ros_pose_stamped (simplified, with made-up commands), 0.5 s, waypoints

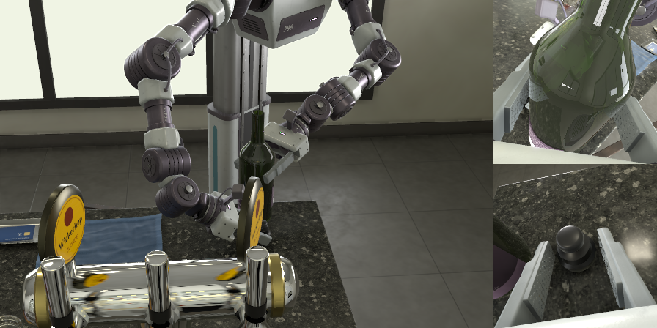R 472 -489 20, 43 72 -54, 86 -51 0, 48. L 394 -453 132, 7 -96 -27, -100 -7 0, 76. Camera 1294 -1376 938, -60 60 -52, 70 71 2
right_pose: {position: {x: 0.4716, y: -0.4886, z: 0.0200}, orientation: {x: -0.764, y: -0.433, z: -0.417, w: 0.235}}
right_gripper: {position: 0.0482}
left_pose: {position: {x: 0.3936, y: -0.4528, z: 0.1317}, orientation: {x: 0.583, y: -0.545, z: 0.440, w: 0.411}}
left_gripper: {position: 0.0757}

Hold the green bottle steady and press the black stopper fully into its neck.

right_pose: {position: {x: 0.4724, y: -0.4885, z: 0.0175}, orientation: {x: -0.765, y: -0.433, z: -0.415, w: 0.236}}
right_gripper: {position: 0.0264}
left_pose: {position: {x: 0.3933, y: -0.4527, z: 0.1324}, orientation: {x: 0.583, y: -0.546, z: 0.440, w: 0.411}}
left_gripper: {position: 0.0660}
